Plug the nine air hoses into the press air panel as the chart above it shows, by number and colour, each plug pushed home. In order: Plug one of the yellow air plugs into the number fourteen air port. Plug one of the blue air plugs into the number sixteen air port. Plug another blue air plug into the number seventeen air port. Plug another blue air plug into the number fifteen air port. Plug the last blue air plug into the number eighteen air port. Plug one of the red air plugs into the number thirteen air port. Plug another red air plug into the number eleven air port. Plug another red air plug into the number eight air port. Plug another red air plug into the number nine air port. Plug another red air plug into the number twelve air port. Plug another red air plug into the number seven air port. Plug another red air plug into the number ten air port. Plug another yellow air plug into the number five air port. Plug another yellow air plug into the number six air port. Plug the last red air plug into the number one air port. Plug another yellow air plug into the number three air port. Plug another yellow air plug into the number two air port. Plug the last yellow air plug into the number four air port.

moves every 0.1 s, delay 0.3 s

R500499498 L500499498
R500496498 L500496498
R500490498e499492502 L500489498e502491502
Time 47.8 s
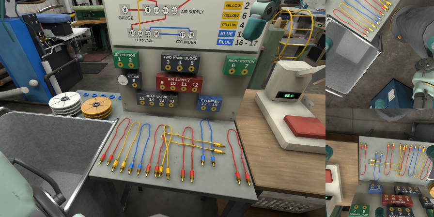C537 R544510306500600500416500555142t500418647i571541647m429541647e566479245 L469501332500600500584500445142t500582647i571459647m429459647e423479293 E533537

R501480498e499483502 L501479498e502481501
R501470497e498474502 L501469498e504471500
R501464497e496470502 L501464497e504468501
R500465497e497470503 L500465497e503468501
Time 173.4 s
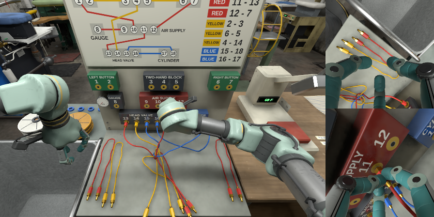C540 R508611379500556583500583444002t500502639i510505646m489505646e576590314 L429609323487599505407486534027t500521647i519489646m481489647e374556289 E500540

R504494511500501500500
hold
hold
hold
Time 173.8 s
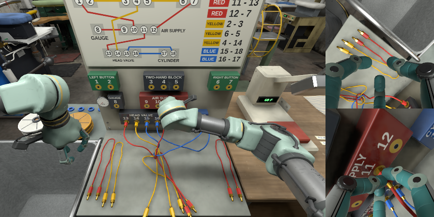C540 R508611381499555583500583445003t500504638i511506646m489506646e576590315 L429609323487599505407486534027t500521647i519489646m481489647e374556289 E500540

Rt500508493i467481471
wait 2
R503497502t500505496i470482475m530483475 Lt500509500i507496500m493496500
R501498496t500494503i483490488m517490488 Lt500517500i514492500m486492500
R501498495t500479508i501500498m500501498 Lt500522500i519489500m481489500
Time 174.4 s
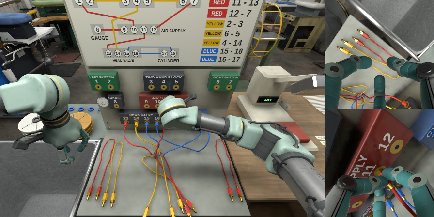C540 R508611381499556583500583444004t500505637i511507646m489506646e575589315 L429609323487599505407486534027t500521647i519489646m481489647e374556289 E500540

R501497495t500475509i508505500m493505500
R501495491i509507501m492507501
R502495485500501500500m492506502 L504498496500498500500
R504491474499501501500t500495502i503502501m497502501 L516497494500488498500
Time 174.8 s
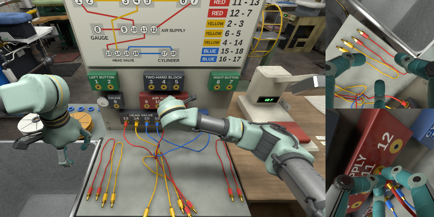C540 R508611380500556583500583444002t500498640i511505646m488505646e575590314 L429609323487599505407486534057t500537647i531482647m469482647e375556288 E500540

R509488463497503503500t500499501i500500501 L532496492500475496500
R522486450491508508500i499499500m501499500 L554497489499458494500
R537487441486513513500 L570498486498445493500
R549489437481518517500e535485495 L578503485497439493500
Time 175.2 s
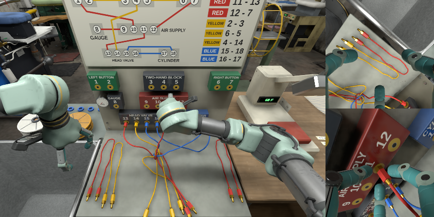C540 R508610376501555583499583445029t500478646i520511646m481511647e575591313 L430609322487599505406486532074t500545647i539477646m461477647e375556288 E500540

R557492438479521519500e553451499 L579507485496437494500
R563494440476526519500e567424499 L580514485495436495500
R570496440473531519500 L583521485493433496500
R576499441470536518500 L586529485491430498500
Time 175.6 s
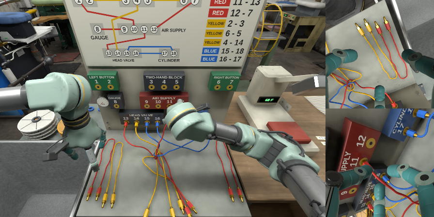C540 R515607363502563578488578438027t500478647i519511647m481511647e581594310 L445609319492600500401492492074t500545647i539477646m461477647e385550299 E500540

R582500442469540517500 L588537485489428499500
R584503447468544514500 L587544486488429500500e572526531
R586504454468546512500e564473448 L585550488487432501500
R578505463471543508500 L582555489487435503500
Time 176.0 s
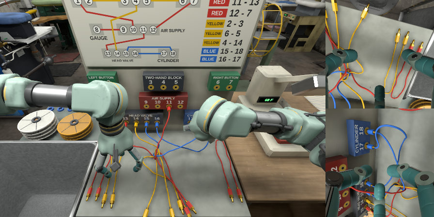C540 R536606342506582557452552430027t500479647i519510647m481511647e601572308 L472615314501600490434493425074t500545647i539477646m461477647e403548312 E500540

R567505472475538505500 L578559490486437504500
R547504481482528503500 L569557492486444504500
L557549494488453503500
L538536496492468502500
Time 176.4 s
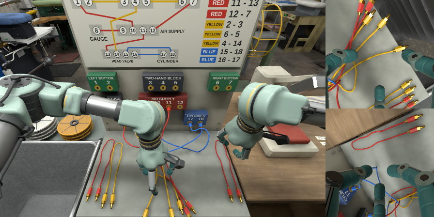C540 R561608327512596524418523448027t500479647i519510647m481511647e620562294 L498630311510598481501481402074t500545647i539477646m461477647e424556321 E500540

R502498497 L521521497
R499498498 L508509498498492500500
hold
hold
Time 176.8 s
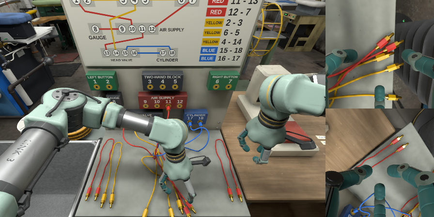C540 R573609322512599506407514466027t500479647i519510647m481511647e626559286 L518645308517595475551470419074t500545647i539477646m461477647e441567322 E500540

L499499499
hold
hold
hold
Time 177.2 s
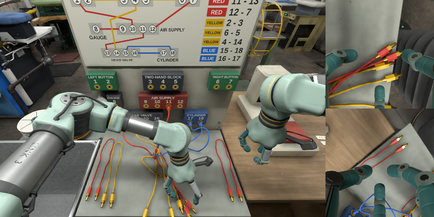C540 R573609322513599505407514466027t500479647i519510647m481511647e627558286 L521647308518595474557468424074t500545647i539477646m461477647e443569322 E500540

R497498499 L496499499
hold
R497498499
hold
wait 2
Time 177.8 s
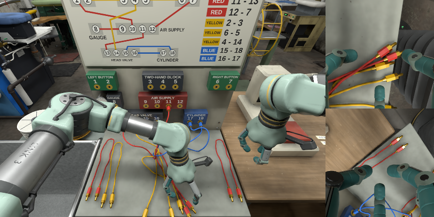C540 R573609322513599505407514466027t500479647i519510647m481511647e627558286 L520647308519595474557468424074t500545647i539477646m461477647e442569322 E500540

L510500493504499496500
L522501488507499491500
L532502482510499488500
L535503481511499487500
L526508485508499490500
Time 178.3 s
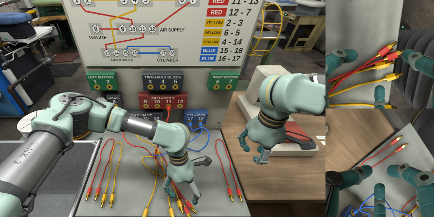C540 R573609322513599505407514466027t500479647i519510647m481511647e627558286 L520648308519595475557469424074t500545647i539477646m461477647e442569322 E500540

L515514490505499493500
L505516495
L501515498
L502511501
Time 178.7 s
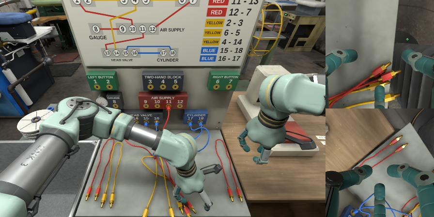C540 R573609322513599505407514466027t500479647i519510647m481511647e627558286 L530649303530594485554470421074t500545647i539477646m461477647e446573322 E500540

L504507503
L508505505
L510504506m499499500
L512503508
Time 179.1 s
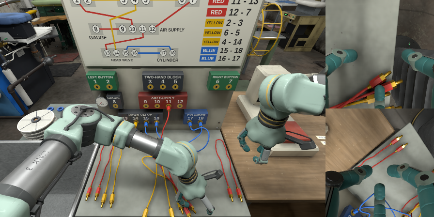C540 R573609322513599505407514466027t500479647i519510647m481511647e627558286 L532654303533593487553470421075t500545647i539477646m461477647e446578321 E500540

L511500508t500495499i497502500m504502500
L507494506t500488499i490506500m510506500
L501488503500500500500t500488500i490506500m499500500
L492483504497500502500t500489500i490506500m496498500
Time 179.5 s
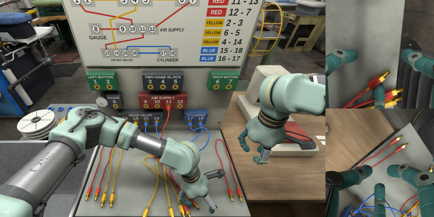C540 R573609322513599505407514466027t500479647i519510647m481511647e627558286 L535656305533593487553470421075t500545647i539477646m461477646e449579320 E500540

L483482508494500504500t500489500i490506500m495497500
L477485512491500506500t500489500i490506500
L475489514489501507500t500498499i496502499m507504499
L476495513490501506500t500489495i486508493m522512495
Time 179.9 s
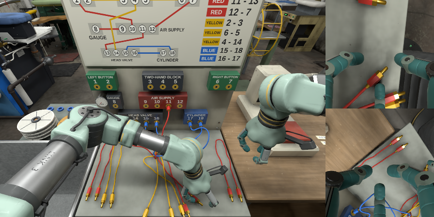C540 R573609322513599505407514466027t500479647i519510647m481511647e627558286 L536654307533593486553470421056t500532646i529483646m463479647e450577320 E500540

L479498511491501505500t500498500i497502500m505503500
L484500507493500504500m506503501
L489501505t500503503m506504502
L493500502497500502500m509505501
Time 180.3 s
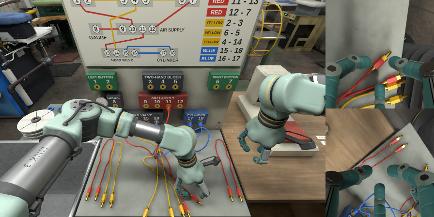C540 R573609322513599505407514466027t500479647i519510647m481511647e627558286 L530650311527594477555465424037t500522645i519489645m470483645e447573321 E500540

L496500500t500490497i488507495m510506496
Lt500499500i501500500m502501500
Lt500503501i503498501m500500501
L499499499
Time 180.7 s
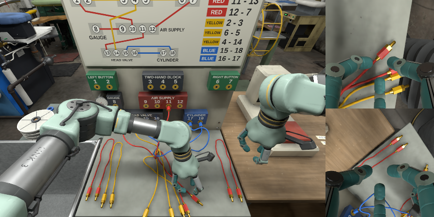C540 R573609322513599505407514466027t500479647i519510647m481511647e627558286 L526651313524593471556463426029t500521647i518490646m478488647e445573321 E500540

hold
hold
L498498499498496498500
L497498499496491496500
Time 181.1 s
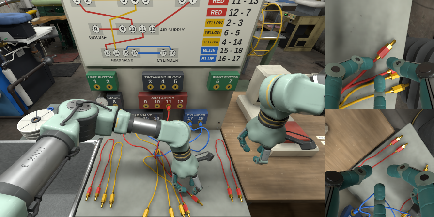C540 R573609322513599505407514466027t500479647i519510647m481511647e627558286 L525651313523593470557462427026t500521647i518490646m481489647e445574321 E500540

L495498499494487494500
L495499499494486494500
L495499499495490495500
L497499499497494497500
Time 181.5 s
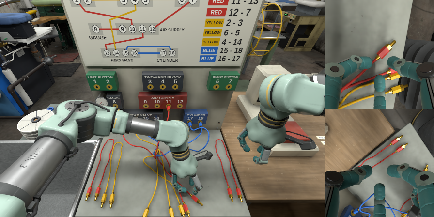C540 R573609322513599505407514466027t500479647i519510647m481511647e627558286 L525650313526592469559460430027t500522647i518489646m481489647e444574321 E500540

hold
hold
hold
hold
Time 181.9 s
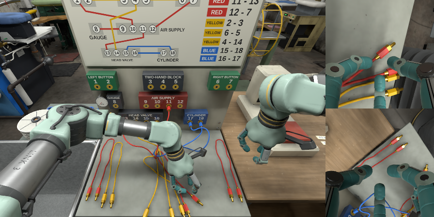C540 R573609322513599505407514466027t500479647i519510647m481511647e627558286 L524650313534588468564453439027t500522647i518489646m481489647e438577320 E500540

L506503492496500496500t500499500m501500500
L512508487492500492500t500495498i495503498m506503498
L514514485491500490500t500498500i498501501m502501500
L511517487493500492500t500495498i494503498m506504497
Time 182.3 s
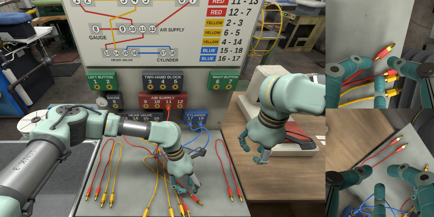C540 R573609322513599505407514466027t500479647i519510647m481511647e627558286 L524650313534588468564453439027t500522647i518489646m481489647e438577320 E500540

L506517492t500501501i501500501m499499501
L502516495m498499501
L500513498
L500510498
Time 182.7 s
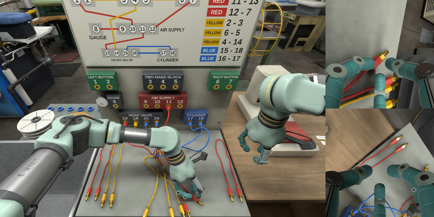C540 R573609322513599505407514466027t500479647i519510647m481511647e627558286 L529655309542582461560443444017t500517646i514491645m486492645e438584318 E500540

L499507499
L499504499
hold
Li501498501
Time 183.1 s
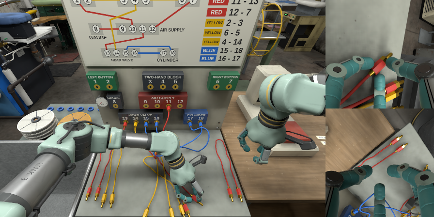C540 R573609322513599505407514466027t500479647i519510647m481511647e627558286 L529659308542581460559442444022t500519647i516491647m483490646e439589317 E500540

R499499499 Lt500495500i497500501m503500501
Li496500501m504500501
Lt500494500i496501501m504500501
Lt500499499i499499500m501499500
